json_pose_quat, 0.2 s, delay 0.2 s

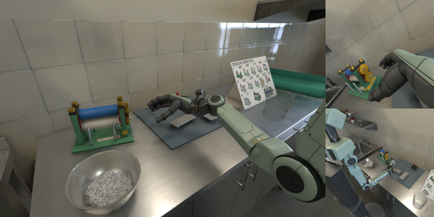R 620 -95 122, 54 77 -35, 84 -52 14, 98, tips 19 -3 149, 27 115 150, 5 114 150, -16 115 146. Base. Camera 209 378 448, 55 -71 -45, -79 -61 -2
{"arm": {"position": [0.620, -0.095, 0.122], "rotation": [0.223, -0.698, -0.436, -0.522], "gripper": 0.098, "thumb": [0.019, -0.003, 0.149], "index": [0.027, 0.115, 0.150], "middle": [0.005, 0.114, 0.150], "ring": [-0.016, 0.115, 0.146]}, "base": [0.000, 0.000, 0.000]}

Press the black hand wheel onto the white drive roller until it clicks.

{"arm": {"position": [0.648, -0.182, 0.105], "rotation": [0.123, -0.758, -0.538, -0.347], "gripper": 0.101, "thumb": [0.019, -0.005, 0.149], "index": [0.027, 0.116, 0.150], "middle": [0.005, 0.116, 0.150], "ring": [-0.016, 0.117, 0.146]}}
